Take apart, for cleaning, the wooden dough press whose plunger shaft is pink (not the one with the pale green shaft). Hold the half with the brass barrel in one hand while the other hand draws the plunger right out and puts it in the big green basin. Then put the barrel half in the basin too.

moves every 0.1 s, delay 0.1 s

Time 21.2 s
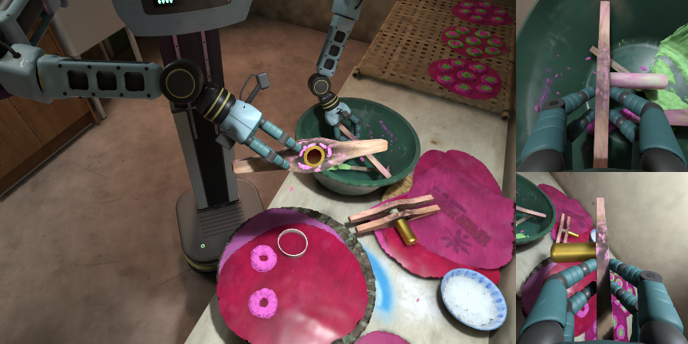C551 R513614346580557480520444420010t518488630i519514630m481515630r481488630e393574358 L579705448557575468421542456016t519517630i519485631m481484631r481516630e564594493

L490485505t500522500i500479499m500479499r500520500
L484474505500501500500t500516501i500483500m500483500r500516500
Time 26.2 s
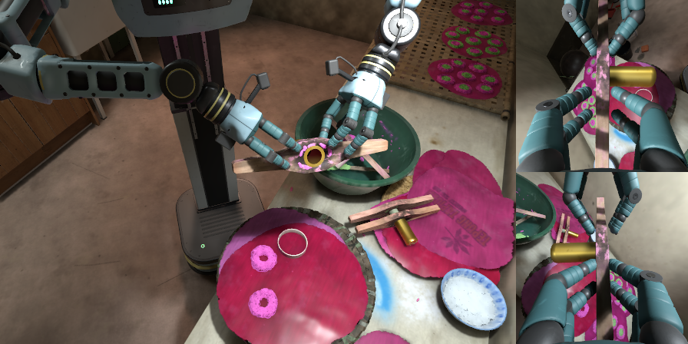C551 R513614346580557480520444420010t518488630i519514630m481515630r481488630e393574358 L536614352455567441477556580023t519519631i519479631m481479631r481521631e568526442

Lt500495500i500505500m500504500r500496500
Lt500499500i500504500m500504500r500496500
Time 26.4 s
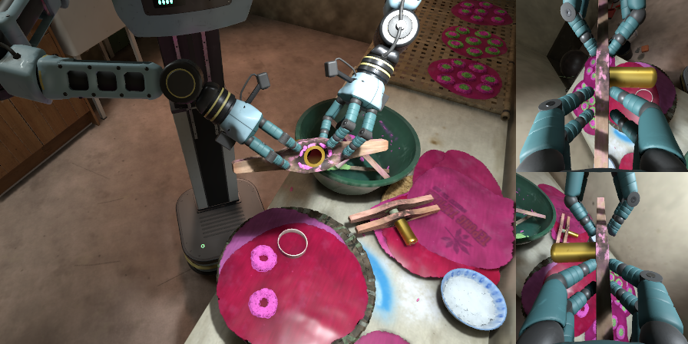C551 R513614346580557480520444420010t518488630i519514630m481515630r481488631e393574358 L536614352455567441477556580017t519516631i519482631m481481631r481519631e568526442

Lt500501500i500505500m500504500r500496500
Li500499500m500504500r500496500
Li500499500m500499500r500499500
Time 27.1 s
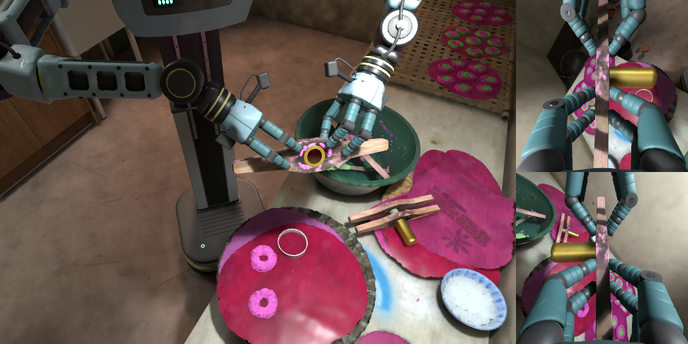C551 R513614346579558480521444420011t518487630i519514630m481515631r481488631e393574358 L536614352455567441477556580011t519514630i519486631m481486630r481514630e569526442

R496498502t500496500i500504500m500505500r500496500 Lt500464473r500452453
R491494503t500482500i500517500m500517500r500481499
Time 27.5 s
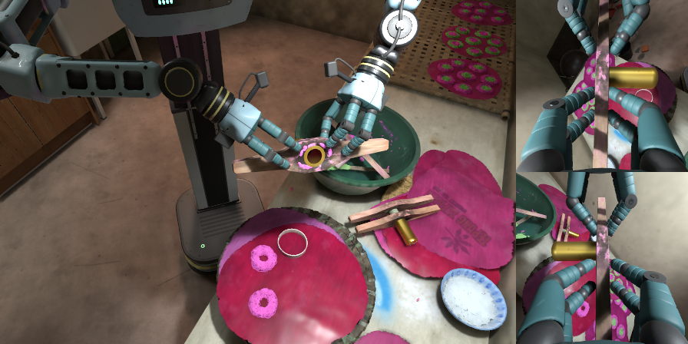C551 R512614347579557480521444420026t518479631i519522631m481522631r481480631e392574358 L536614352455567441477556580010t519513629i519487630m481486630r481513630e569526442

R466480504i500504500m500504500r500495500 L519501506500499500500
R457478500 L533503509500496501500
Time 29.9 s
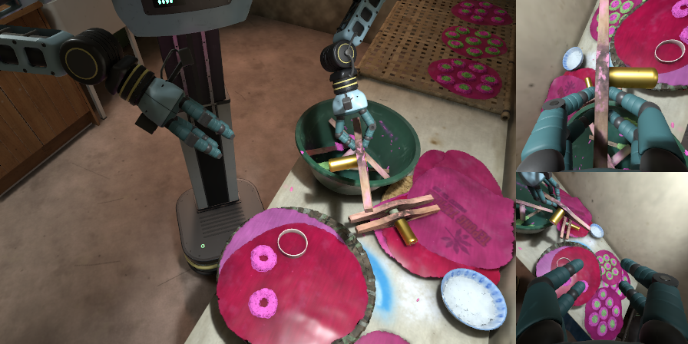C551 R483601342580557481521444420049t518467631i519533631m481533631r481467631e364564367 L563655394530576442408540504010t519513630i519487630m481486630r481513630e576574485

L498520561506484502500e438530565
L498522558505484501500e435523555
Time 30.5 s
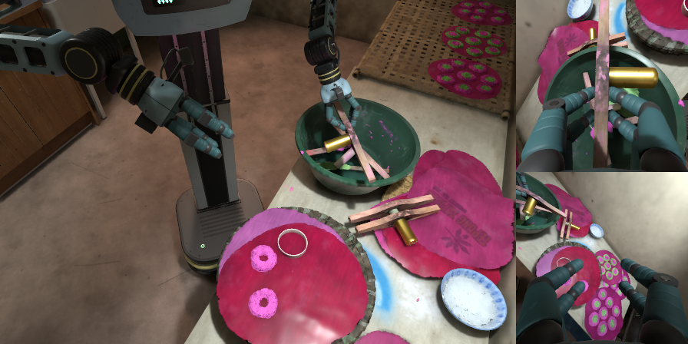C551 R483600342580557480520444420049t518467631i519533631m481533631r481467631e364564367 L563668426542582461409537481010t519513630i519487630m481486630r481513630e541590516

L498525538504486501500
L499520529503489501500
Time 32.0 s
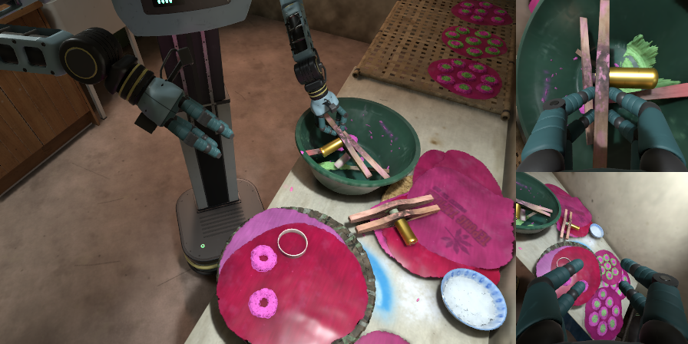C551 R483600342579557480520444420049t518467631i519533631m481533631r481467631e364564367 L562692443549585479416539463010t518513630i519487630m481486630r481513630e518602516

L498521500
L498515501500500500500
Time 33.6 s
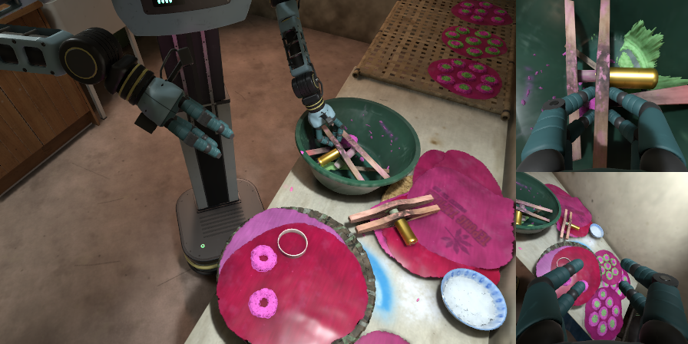C551 R483600342580557480520444420049t518467631i519533631m481533631r481467631e364564367 L562702442549585479416540463012t518515630i519486631m481485631r481514630e516608511

L496493502t500507500i500490500m500492499r500508500
L493486504t500509500i500490500m500491499r500509500
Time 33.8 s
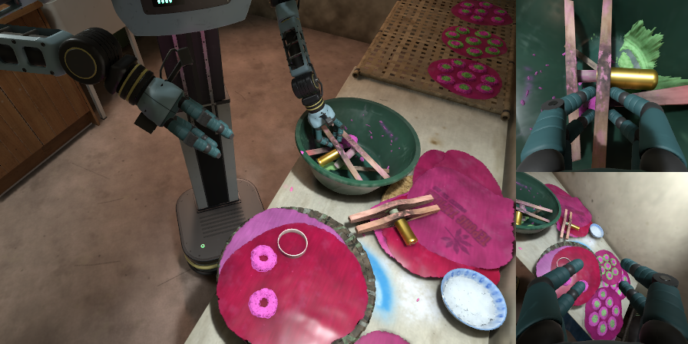C551 R483600342580557480520444420049t518467631i519533631m481533631r481467631e364564367 L561702442549585479416540463017t518517630i519484631m481483631r481516630e516608511

L490475506t500508500i500493500m500494500e497484514
L491465506e499478517
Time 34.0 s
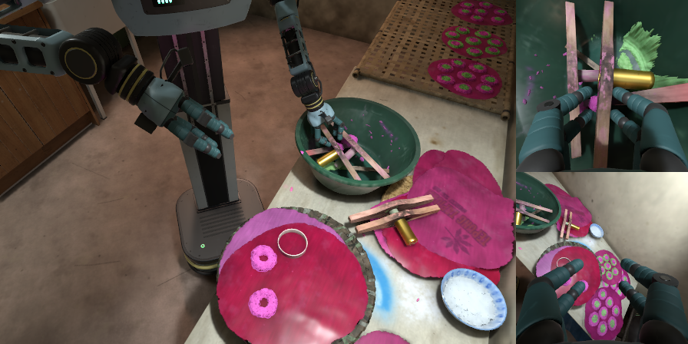C551 R483600342580557480520444420049t518467631i519533631m481533631r481467631e364564367 L560700443549585479416540463029t518523630i519478631m481478631r481521630e515607512

L502456502t500500501r500502501e508477516
L516451496e518478513
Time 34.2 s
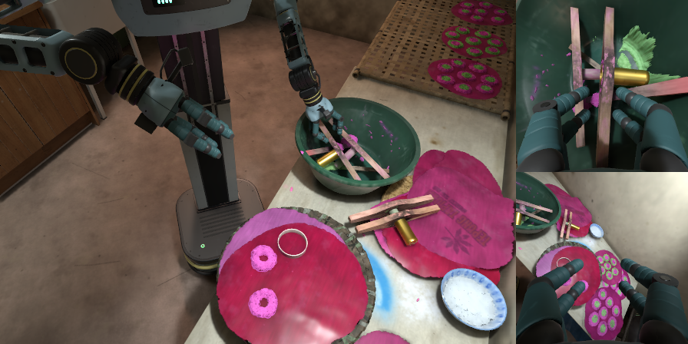C551 R483600342580557480520444420049t518467631i519533631m481533631r481467631e364564367 L559694444549585479416540463035t518527630i519475631m481475631r481524630e515603515

L528449491e527481509
L532450488
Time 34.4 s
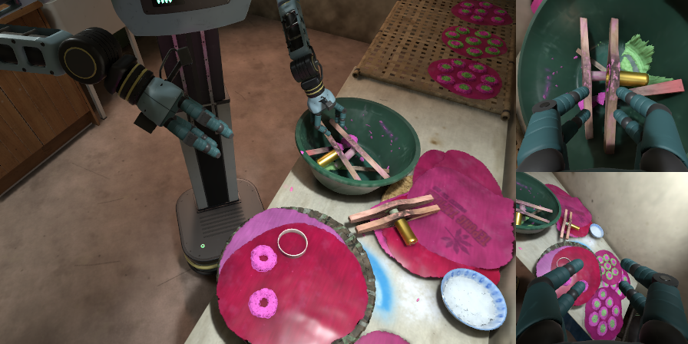C551 R482600342580557480520444420049t518467631i519533631m481533631r481467631e364564367 L561686443549585479416540463035t518526631i519475631m481475631r481525631e517599518

L531454488e518491502
L526460489e504500499
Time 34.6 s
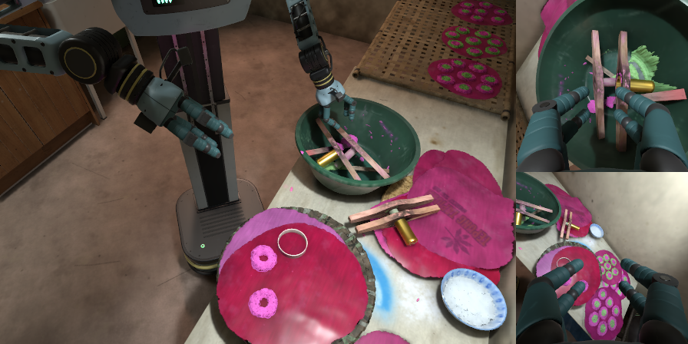C551 R483600342580557480520444420049t518467631i519533631m481533631r481467631e364564367 L566677441549585479416539463034t518526631i519475631m481475631r481525631e522596519

L520468492e494507497
L515476495e490509497
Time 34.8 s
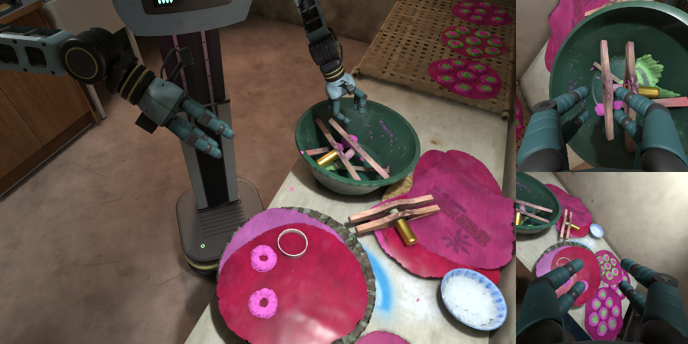C551 R483600342579557480520444420049t518467631i519533631m481533631r481467631e364564367 L573668439549585479416539463034t518525631i519475631m481475631r481525631e523596519

L508486498e492507497
hold
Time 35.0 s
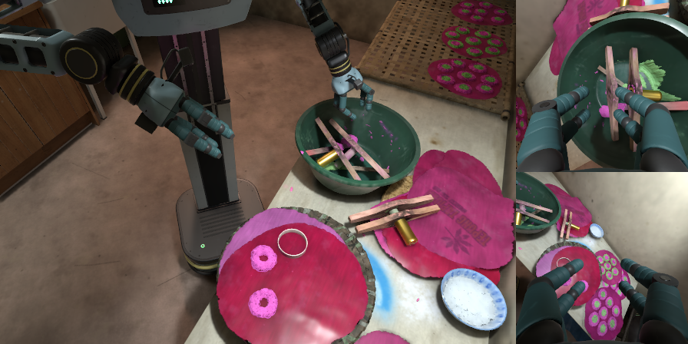C551 R483600342580557480520444420049t518467631i519533631m481533631r481467631e364564367 L575665438549585479416539463034t518525631i519475631m481475631r481525631e523597519

hold
hold
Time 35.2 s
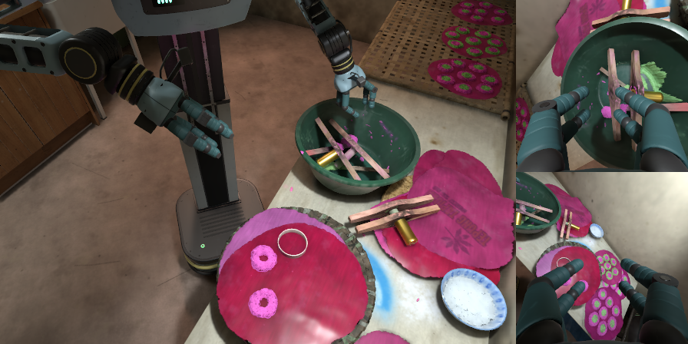C551 R483600342580557480520444420049t518467631i519533631m481533631r481467631e364564367 L575663438549585479416539463034t518525631i519475631m481475631r481525631e522597518

hold
hold
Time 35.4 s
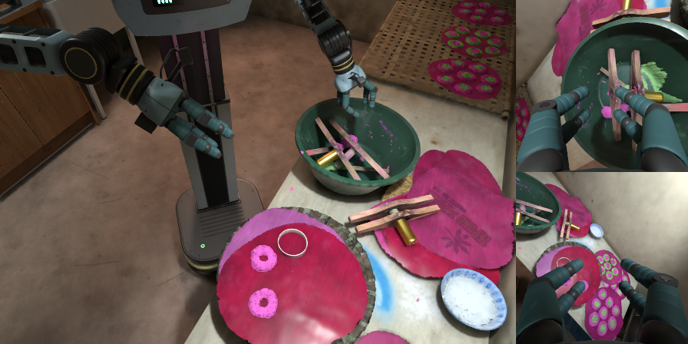C551 R483600342580557480520444420049t518467631i519533631m481533631r481467631e364564367 L576663438549585479416539463034t518525631i519475631m481475631r481525631e521597518

hold
hold
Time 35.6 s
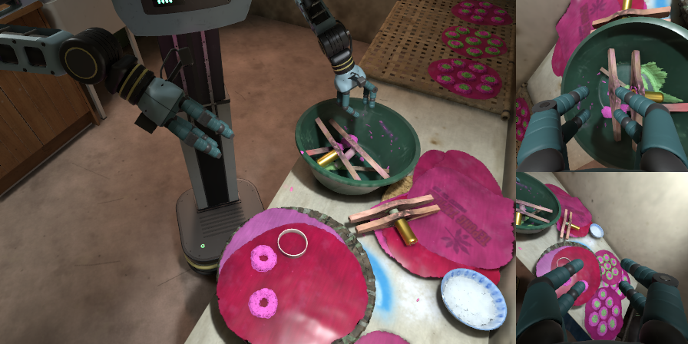C551 R483600342580557480520444420049t518467631i519533631m481533631r481467631e364564367 L576663438549585479416540463034t518525631i519475631m481475631r481525631e521597518

L500500501
hold
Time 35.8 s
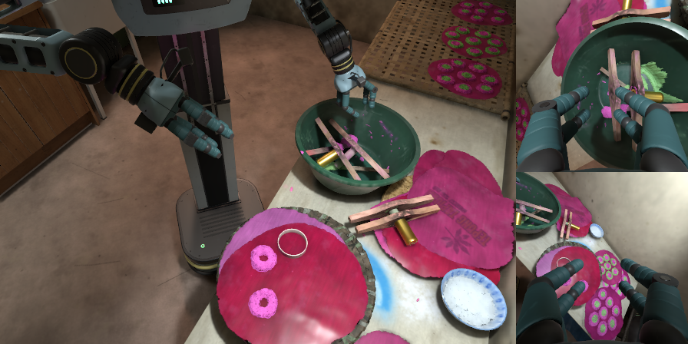C551 R483600342580557480520444420049t518467631i519533631m481533631r481467631e364564367 L575663438549585479416540463034t518525631i519475631m481475631r481525631e521597518

hold
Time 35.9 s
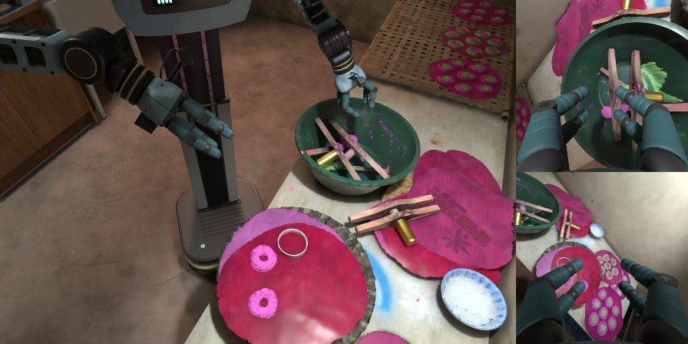C551 R483600342580557480520444420049t518467631i519533631m481533631r481467631e364564367 L575663438549585479416540463034t518525631i519475631m481475631r481525631e521597518

hold
hold
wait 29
done
